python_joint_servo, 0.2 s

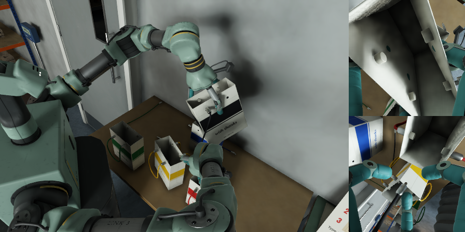R joints 120 31 -128 109 -82 41 38, 517 -74 1092, 20 42 -89, -93 -21 -31, 47, tips 0 -32 133, 27 16 132, -27 16 133. L joints 117 16 -81 82 -120 108 -53, 565 -1 1337, 42 -20 -89, -1 -98 22, 64, tips 0 50 147, 30 -18 146, -28 -21 145. Torso joints 453. Base. Camera 224 -480 1801, 29 67 -68, 94 -35 6
right.servo_j([2.089, 0.549, -2.242, 1.906, -1.425, 0.710, 0.655])
right.gripper.move(0.047)
right.move_thumb(0.000, -0.032, 0.133)
right.move_index(0.027, 0.016, 0.132)
right.move_middle(-0.027, 0.016, 0.133)
left.servo_j([2.044, 0.276, -1.406, 1.438, -2.091, 1.890, -0.922])
left.gripper.move(0.064)
left.move_thumb(0.000, 0.050, 0.147)
left.move_index(0.030, -0.018, 0.146)
left.move_middle(-0.028, -0.021, 0.145)
torso.move(0.453)
base.move(0.000, 0.000, 0.000)

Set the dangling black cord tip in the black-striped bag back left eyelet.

right.gripper.move(0.048)
right.move_thumb(0.000, -0.032, 0.132)
right.move_middle(-0.028, 0.016, 0.133)
left.gripper.move(0.049)
left.move_thumb(-0.001, 0.037, 0.145)
left.move_index(0.032, -0.012, 0.145)
left.move_middle(-0.030, -0.013, 0.145)
